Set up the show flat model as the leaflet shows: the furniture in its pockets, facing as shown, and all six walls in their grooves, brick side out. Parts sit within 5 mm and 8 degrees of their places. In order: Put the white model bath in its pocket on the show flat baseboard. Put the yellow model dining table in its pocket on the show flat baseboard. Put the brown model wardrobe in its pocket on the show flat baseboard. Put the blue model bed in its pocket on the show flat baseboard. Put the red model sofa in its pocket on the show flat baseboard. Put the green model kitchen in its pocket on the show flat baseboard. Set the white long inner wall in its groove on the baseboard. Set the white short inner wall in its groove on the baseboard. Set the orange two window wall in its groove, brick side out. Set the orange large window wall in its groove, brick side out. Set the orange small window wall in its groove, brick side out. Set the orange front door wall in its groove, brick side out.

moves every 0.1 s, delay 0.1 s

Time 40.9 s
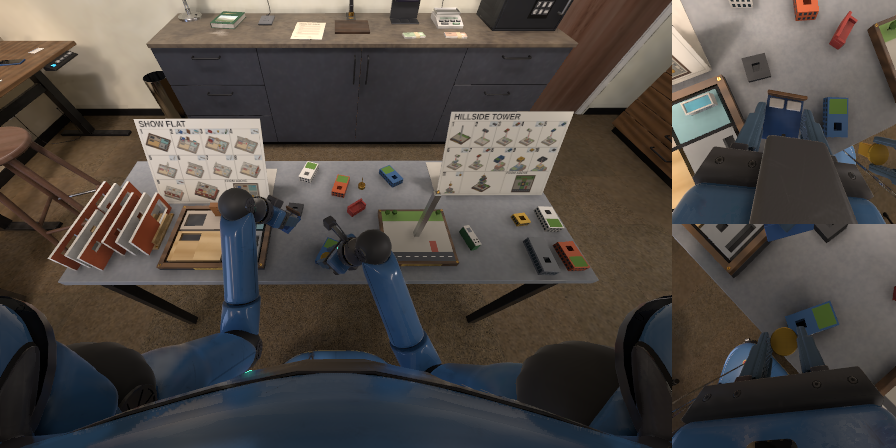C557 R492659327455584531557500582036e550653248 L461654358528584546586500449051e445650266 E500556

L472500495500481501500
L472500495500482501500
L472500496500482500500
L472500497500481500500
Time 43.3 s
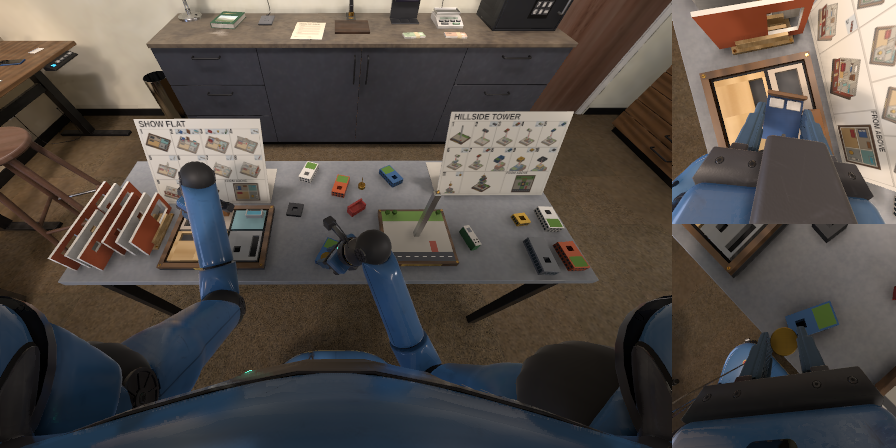C557 R492659327455584531557500582036e550653248 L385654367449584517532500595051e433640288 E500556

L475507514500482500500
L476512513500483500500
L479521511500485500500
L483529509501488500500
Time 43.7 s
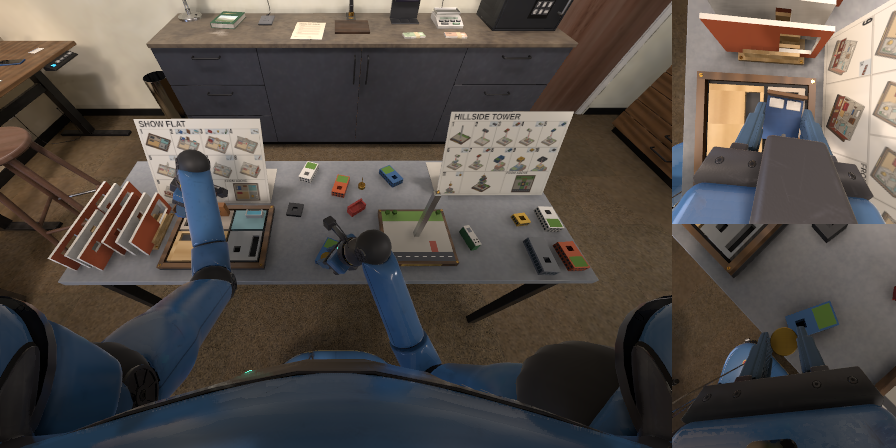C557 R492659327455584531557500582036e550653248 L375659372447585504509501600051e429634296 E500556

L490529506501493500500
L497523502
L501514500
L501506500
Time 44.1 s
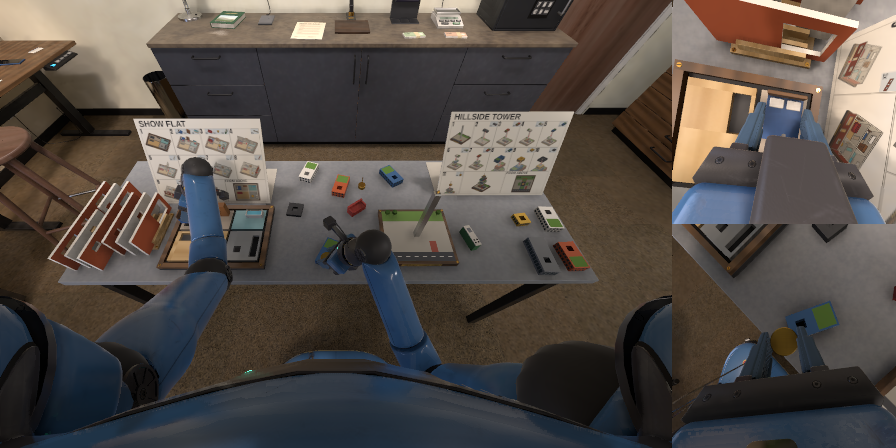C557 R492659327455584531557500582036e550652248 L371670374446584500500500600051e427631299 E500556

L501502500500500500500
hold
hold
hold
hold
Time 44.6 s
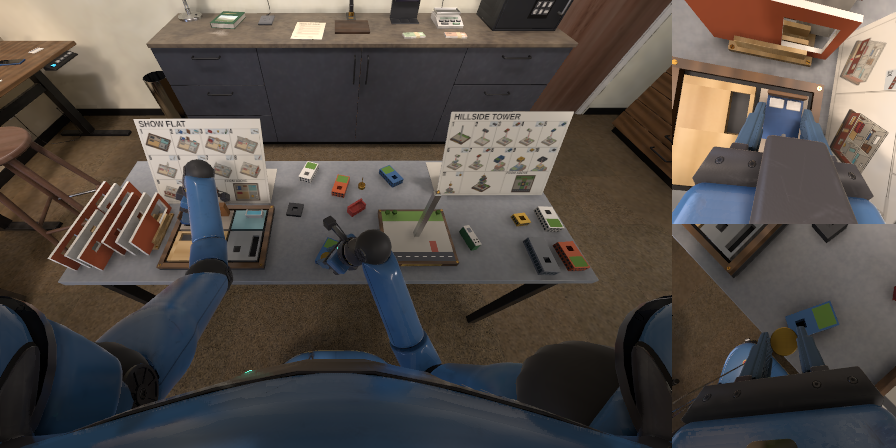C557 R492659327455584531557500582036e550652248 L372671375446584500500500600051e427631299 E500556

L501501500
L501502500
L500503500
L500503499
L500503499
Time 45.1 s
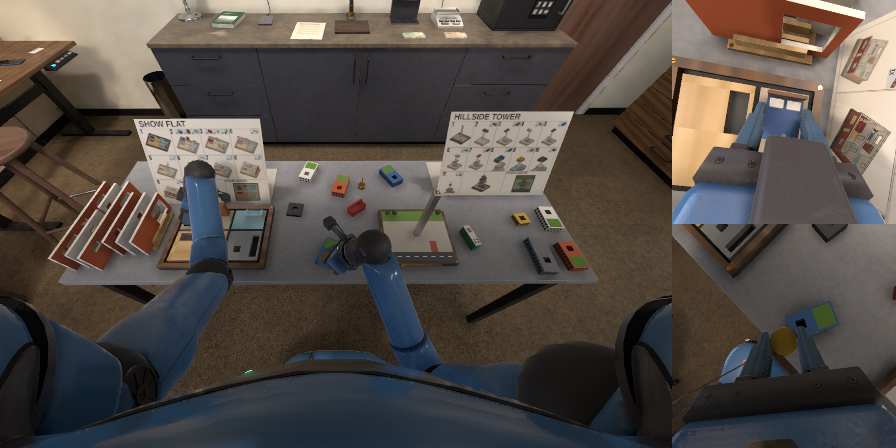C557 R492659327455584531557500582036e550653248 L372672375446584500500500600051e427631299 E500556

L500504500
L500505500
L500506500
L500507500
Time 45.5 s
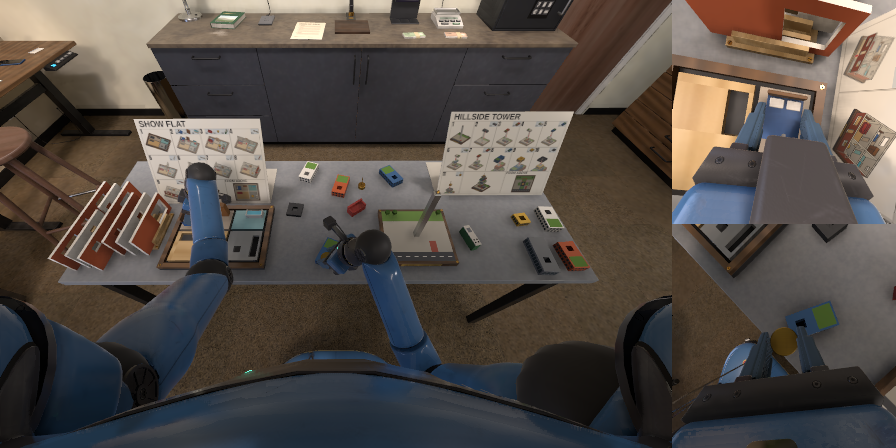C557 R492659327455584531557500582036e550653248 L372674375446584500500500600051e427631299 E500556

L500504500
hold
hold
L500501499500499500511
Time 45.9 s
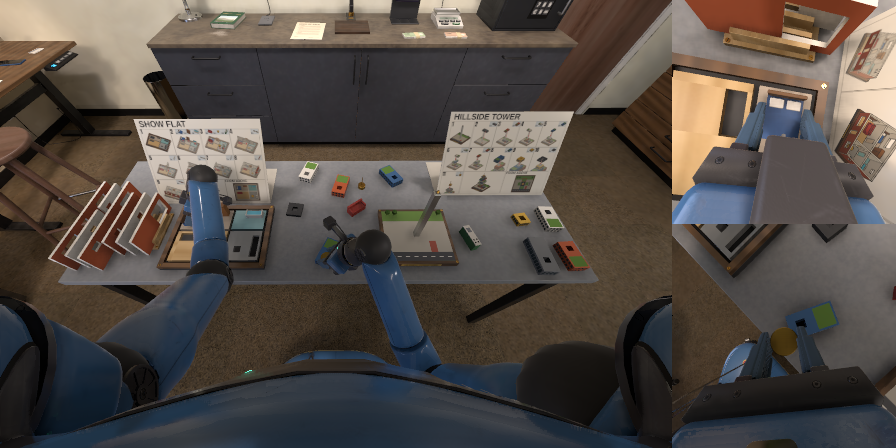C557 R492659327455584531557500582036e550653249 L372676375446584500500500600051e427632299 E500556

hold
L500501499500500499500
L500500500
R494500501500499500500 L500493500
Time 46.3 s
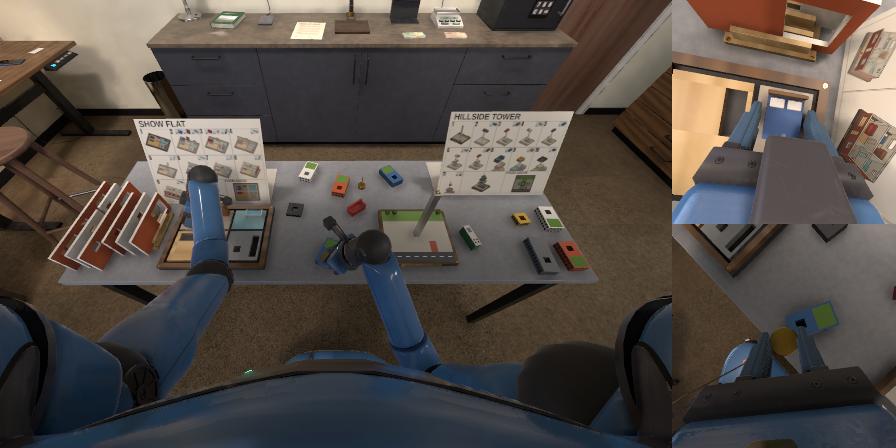C557 R492659327455584531557500582036e550653248 L372676374446584500500500600062e427632299 E500556

R485500503500497500500 L500483500
R473500506500494500500 L502473500503501499522
R462500509500491500500 L505467499507502496500
R455500510500490500500 L507469488509503494500
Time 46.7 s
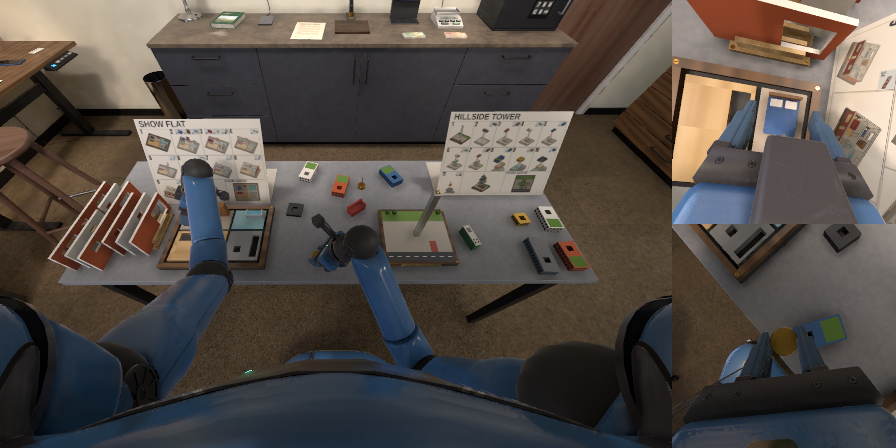C557 R483659329453584528551500586036e547652253 L372668374448585503501497600083e427632298 E500556

R452500510500489500500 L508476472511503494500
R452500510500489501500 L508483459511503494500
R452500510501489501500 L507488453509502495500
R452500510501489501500 L506491450507502495500
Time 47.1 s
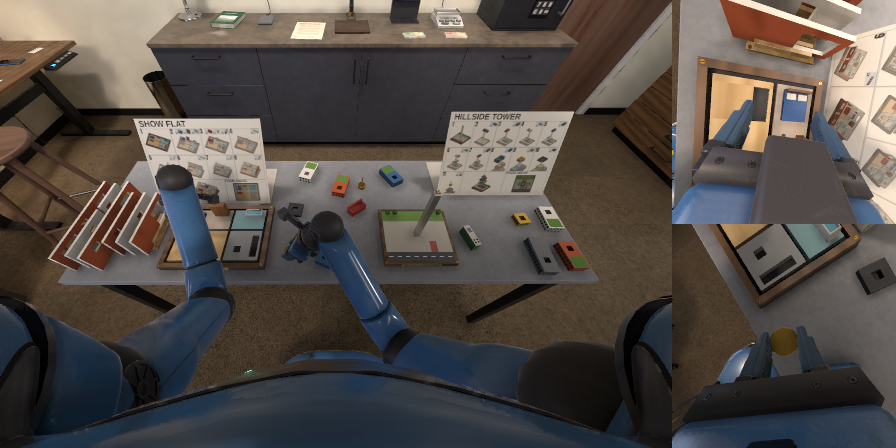C557 R462660333449584519536500593036e537649265 L376657361456588520504480598084e428640286 E500556

R452500511500490500500 L505494450506502496500
R452500511500490500500 L504496450506501497500
R453501511500489501500 L504497450505501497500
R453501511501489501500 L503497450504501497500
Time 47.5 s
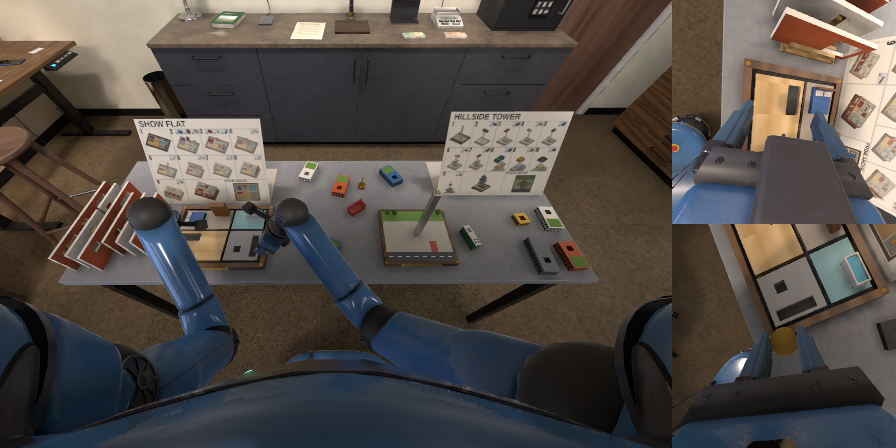C557 R441661338447584511521500598036e524641275 L378655339462587530506470595084e432649267 E500556

R454502511501490500500 L503498451504501497500
R457506509500491500500 L503499458504501498500
R461510509500491501500 L502499468503501498500
R471513508501493501500 L501500480
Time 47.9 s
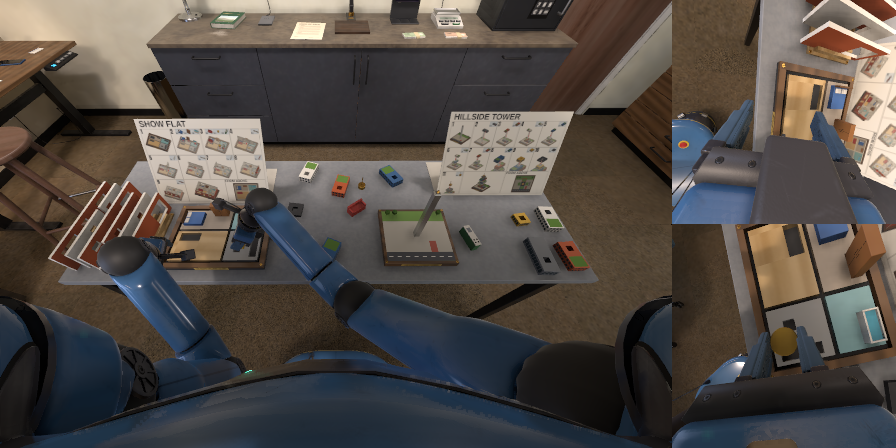C557 R421663343446584503505500600036e510630285 L379654320466586537507463593084e439652251 E500556

R485515505 L501500492
R496514502
R500509500500500500500
hold
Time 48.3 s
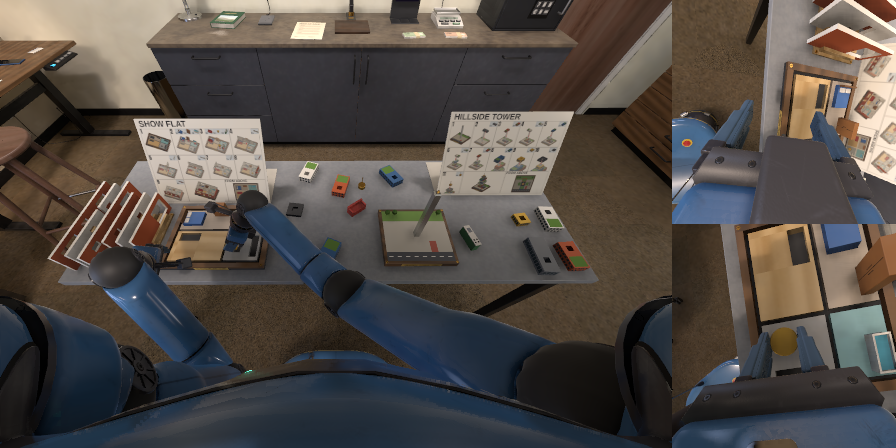C557 R415669344445584501501500600036e505624289 L380654317466587537507463593084e441652248 E500556

L500500499
R500500500
hold
hold
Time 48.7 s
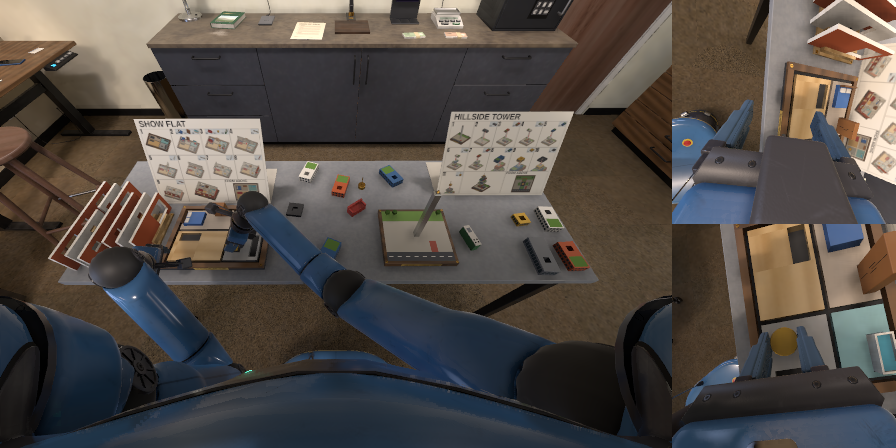C557 R415669344446584501501500600036e505624289 L380654316466587537506463593084e441653248 E500556

hold
hold
R501499500
hold
R501500500
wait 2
R501500500
R502501501
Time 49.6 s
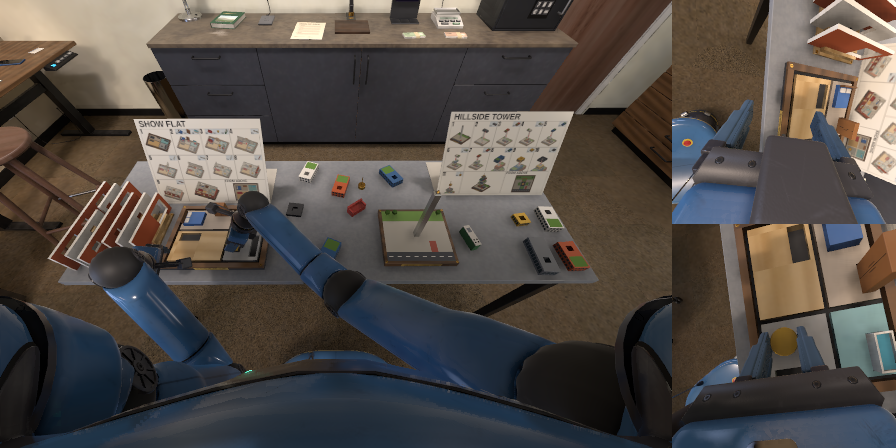C557 R415669344446584501501500600036e505624289 L380654316466587537506463593084e441653248 E500556

R502503501
R501505500
R500505500
R500505500
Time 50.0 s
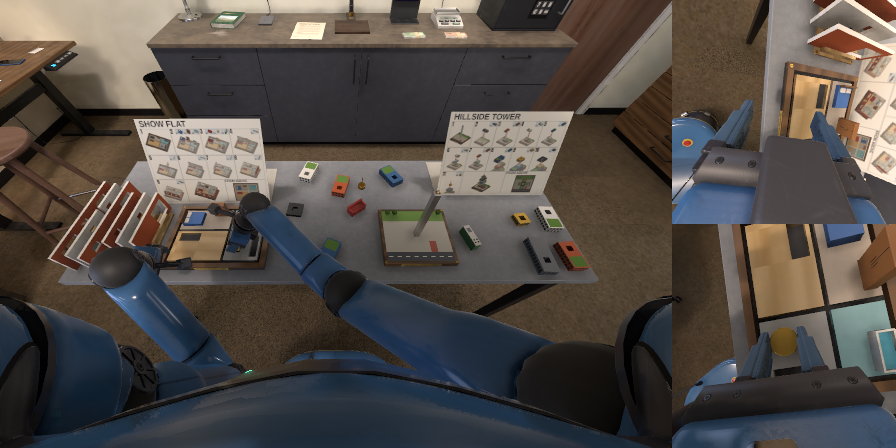C557 R416671345446584500501500600036e505624289 L380654316466587537506463593084e441653248 E500556

R500505500
R500506500
R500507500
R500506500
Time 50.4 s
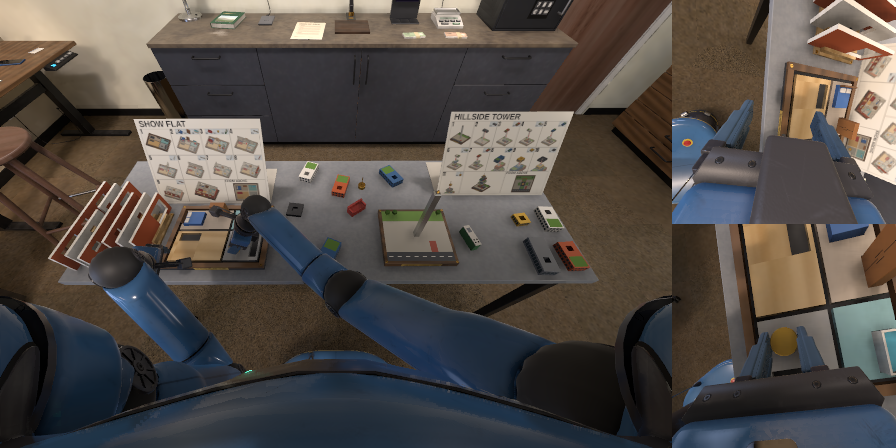C557 R416674345446584501501500600036e505624289 L380654316466587537506463593084e441652248 E500556

R500504500
hold
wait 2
R500500500
hold
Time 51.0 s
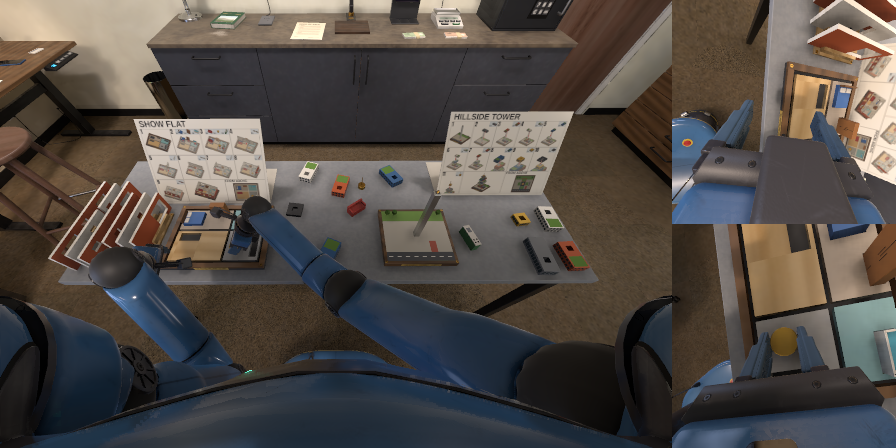C557 R416675345446584501501500600036e505624289 L380654316467587537506463593084e441652248 E500556

hold
hold
R500500500500500500512
hold
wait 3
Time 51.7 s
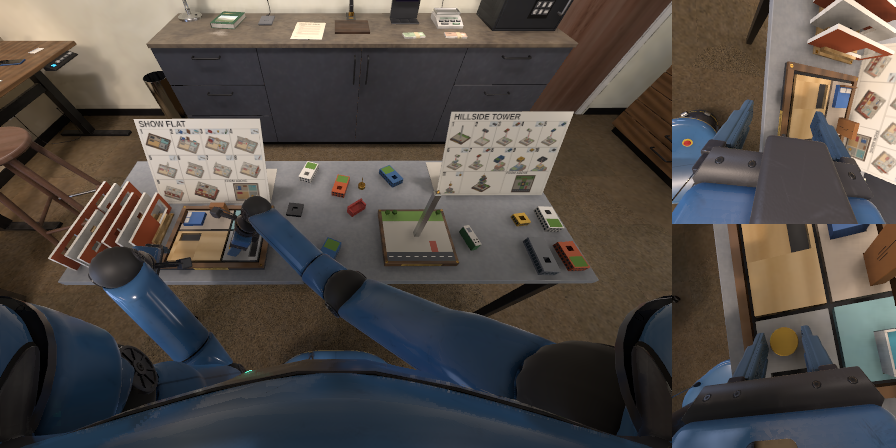C557 R416675345446584500501500600048e505624289 L380654316466587537506463593084e441652248 E500556

hold
R500495500
R500485500
R502473499
R506463497502498500500
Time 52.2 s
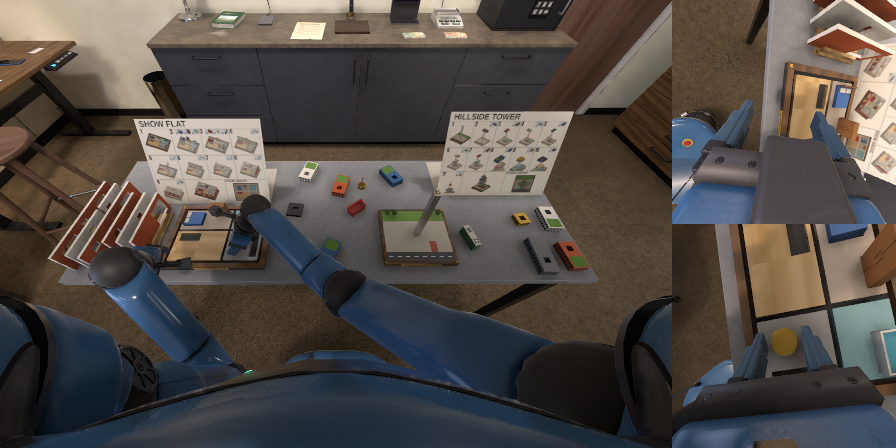C557 R416672345445584501501500600048e505624289 L380654316466587537506463593084e441653248 E500556

R512464495506495500540
R521478492510492499540
R529492488513490497540
R531499487515489497540
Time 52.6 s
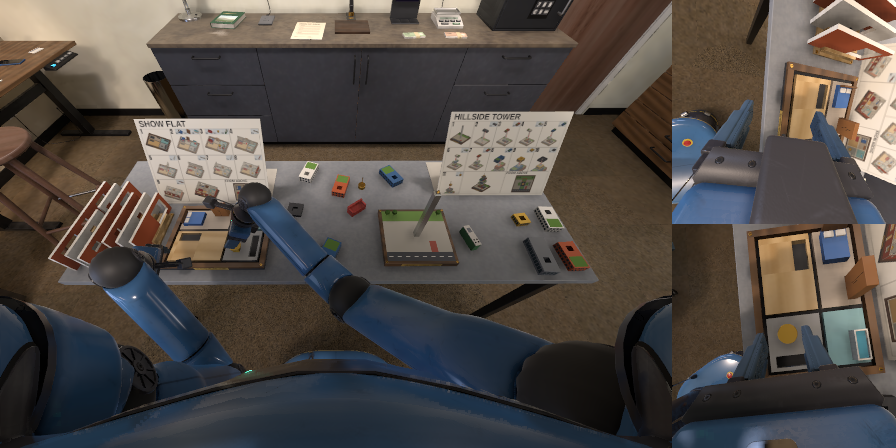C557 R423658342446584505492488599048e511631284 L380654316467587537506463593084e441653248 E500556

R531501487515489497540
R531501488515489496534
R531500488515489496500
R531501487514489495500
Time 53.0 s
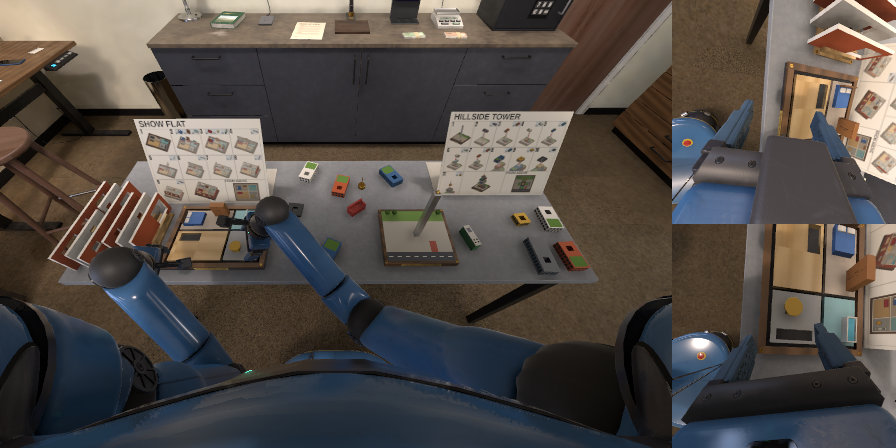C557 R435658337448584515477469592088e518639277 L380654316467587537506463593084e441653248 E500556

R531501488514489494500
R531501488514488494500
R532501488514488494500 L504500502
R532500489514489494500 L513501507499502501500
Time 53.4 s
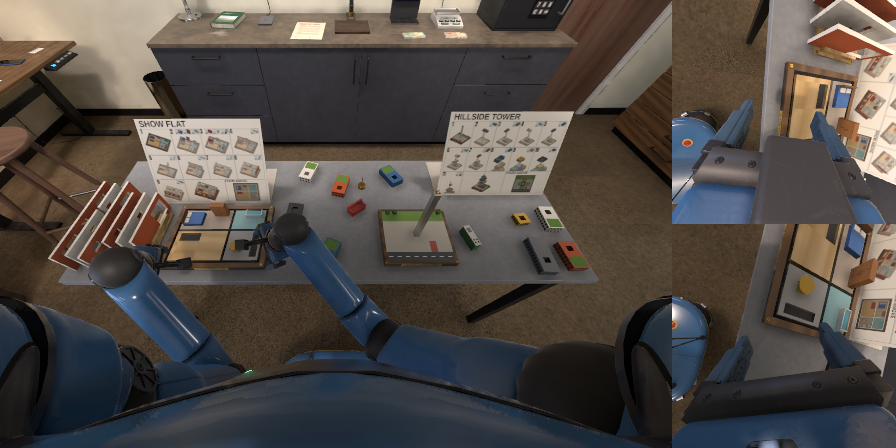C557 R448658332451584525459453578093e528646267 L380654316467587537506463593084e441652248 E500556

R532500490514489493500 L524501513499504502500
R532500491513489492500 L536501519499506503500
R532500492512489492500 L543502523498507503500
R532500493512489491500 L545503525497508503500
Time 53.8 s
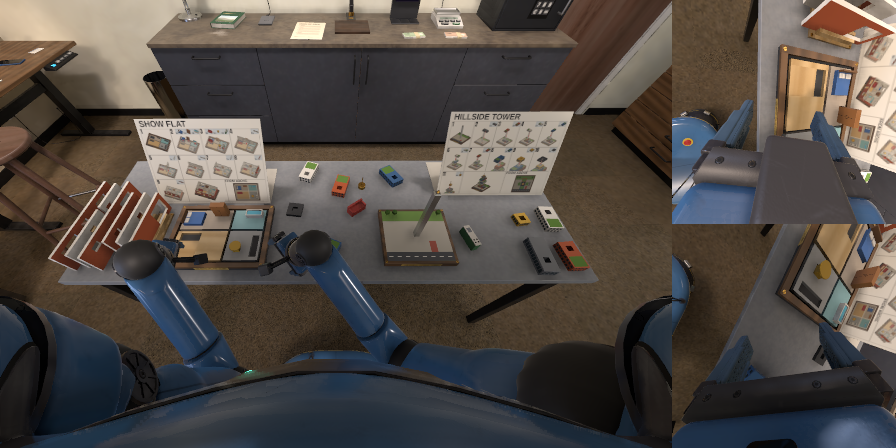C557 R463658327455582534442443559093e538650258 L390654322466586537512465593084e443653247 E500556

R532501494511489490500 L545503525498508503500
R532500495511489490500 L546503525498508503500
R532500496511489490500 L546503525498508503500
R533500497510489489500 L546503525498508502500
